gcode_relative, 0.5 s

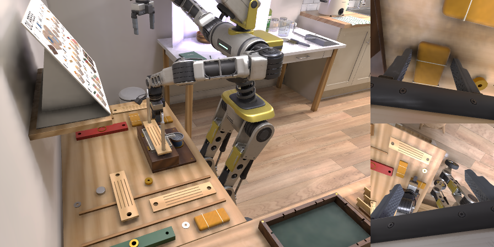R 360 -350 1192, 0 0 -100, -79 -61 0, 110. L 385 -112 816, 0 0 -100, -3 -100 0, 70. Base. Camera 650 957 1539, -30 -77 -56, -94 35 2

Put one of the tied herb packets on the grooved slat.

T2 G91 G1 X-0.2 Y-0.2 Z-0.5 A0.5 B-0.2 C0.0 S47.6
